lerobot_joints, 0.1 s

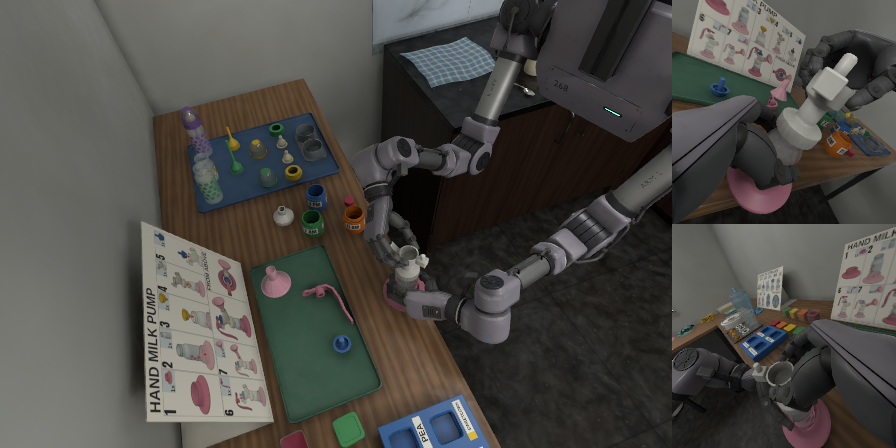R joints 24 -9 102 45 -89 18, 549 -22 990, -24 78 -58, 95 30 0, 34, tips 14 22 124, 23 70 125, 5 71 125, -12 64 121, -32 67 109. L joints 20 -9 83 56 -75 5, 544 -22 883, -30 -86 -42, -95 33 0, 45, tips 13 -18 124, 23 -77 125, 5 -79 126, -11 -40 62, -27 -38 55. Torso joints 454. Base. Camera 911 308 1733, -30 -53 -79, -82 57 -7
{"right_j1.pos": 23.6, "right_j2.pos": -8.9, "right_j3.pos": 102.3, "right_j4.pos": 44.6, "right_j5.pos": -89.2, "right_j6.pos": 18.4, "right_grip.pos": 35, "right_thumb_x.pos": 14.5, "right_thumb_y.pos": 21.9, "right_thumb_z.pos": 124.0, "right_index_x.pos": 22.5, "right_index_y.pos": 69.8, "right_index_z.pos": 125.4, "right_middle_x.pos": 5.0, "right_middle_y.pos": 71.2, "right_middle_z.pos": 125.1, "right_ring_x.pos": -12.3, "right_ring_y.pos": 64.0, "right_ring_z.pos": 121.3, "right_little_x.pos": -32.3, "right_little_y.pos": 67.1, "right_little_z.pos": 109.3, "left_j1.pos": 20.2, "left_j2.pos": -9.0, "left_j3.pos": 82.7, "left_j4.pos": 56.4, "left_j5.pos": -74.6, "left_j6.pos": 4.7, "left_grip.pos": 47, "left_thumb_x.pos": 13.4, "left_thumb_y.pos": -18.0, "left_thumb_z.pos": 123.8, "left_index_x.pos": 23.2, "left_index_y.pos": -76.9, "left_index_z.pos": 125.4, "left_middle_x.pos": 5.0, "left_middle_y.pos": -79.4, "left_middle_z.pos": 125.5, "left_ring_x.pos": -11.4, "left_ring_y.pos": -39.9, "left_ring_z.pos": 61.7, "left_little_x.pos": -27.3, "left_little_y.pos": -38.4, "left_little_z.pos": 55.4, "t1.pos": 453.6, "forward.pos": 0.0, "left.pos": 0.0, "turn_left.pos": 0.0}

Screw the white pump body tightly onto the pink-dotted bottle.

{"right_j1.pos": 21.7, "right_j2.pos": -10.5, "right_j3.pos": 104.9, "right_j4.pos": 40.4, "right_j5.pos": -87.4, "right_j6.pos": 20.5, "right_grip.pos": 20, "right_thumb_x.pos": 20.0, "right_thumb_y.pos": 66.0, "right_thumb_z.pos": 104.6, "right_index_x.pos": 20.6, "right_index_y.pos": 43.8, "right_index_z.pos": 116.0, "right_middle_x.pos": 5.0, "right_middle_y.pos": 55.1, "right_middle_z.pos": 119.1, "right_ring_x.pos": -12.2, "right_ring_y.pos": 57.6, "right_ring_z.pos": 119.3, "right_little_x.pos": -35.0, "right_little_y.pos": 63.8, "right_little_z.pos": 108.8, "left_j1.pos": 18.3, "left_j2.pos": -9.9, "left_j3.pos": 85.2, "left_j4.pos": 53.9, "left_j5.pos": -72.1, "left_j6.pos": 6.5, "left_grip.pos": 47, "left_thumb_x.pos": 13.0, "left_thumb_y.pos": -18.7, "left_thumb_z.pos": 123.4, "left_index_x.pos": 23.1, "left_index_y.pos": -77.1, "left_index_z.pos": 125.2, "left_middle_x.pos": 5.0, "left_middle_y.pos": -79.8, "left_middle_z.pos": 125.2, "left_ring_x.pos": -11.4, "left_ring_y.pos": -39.9, "left_ring_z.pos": 62.7, "left_little_x.pos": -27.2, "left_little_y.pos": -38.5, "left_little_z.pos": 56.0, "t1.pos": 453.6, "forward.pos": 0.0, "left.pos": 0.0, "turn_left.pos": 0.0}
